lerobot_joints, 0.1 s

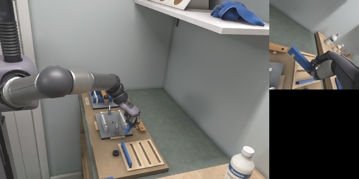R joints 139 49 37 117 74 72 -77, 499 -227 137, 0 0 -100, 76 -65 0, 4, tips 12 31 104, 20 46 105, 5 47 105, -8 36 47. Torso joints 730. Base. Camera 236 -925 679, 31 84 -45, 95 -31 9
{"j1.pos": 139.1, "j2.pos": 49.3, "j3.pos": 36.9, "j4.pos": 116.7, "j5.pos": 73.8, "j6.pos": 71.8, "j7.pos": -77.0, "grip.pos": 4, "thumb_x.pos": 12.4, "thumb_y.pos": 30.8, "thumb_z.pos": 103.9, "index_x.pos": 19.7, "index_y.pos": 46.5, "index_z.pos": 105.1, "middle_x.pos": 5.0, "middle_y.pos": 47.5, "middle_z.pos": 104.8, "ring_x.pos": -8.2, "ring_y.pos": 35.8, "ring_z.pos": 47.2, "t1.pos": 729.5, "forward.pos": 0.0, "left.pos": 0.0, "turn_left.pos": 0.0}

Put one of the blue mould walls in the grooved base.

{"j1.pos": 133.7, "j2.pos": 34.2, "j3.pos": 44.4, "j4.pos": 114.9, "j5.pos": 88.9, "j6.pos": 87.4, "j7.pos": -45.0, "grip.pos": 0, "thumb_x.pos": 13.8, "thumb_y.pos": 41.3, "thumb_z.pos": 100.2, "index_x.pos": 18.7, "index_y.pos": 40.4, "index_z.pos": 102.9, "middle_x.pos": 4.5, "middle_y.pos": 42.6, "middle_z.pos": 102.4, "ring_x.pos": -8.2, "ring_y.pos": 35.9, "ring_z.pos": 47.2, "t1.pos": 729.3, "forward.pos": -0.3, "left.pos": 0.1, "turn_left.pos": 0.0}
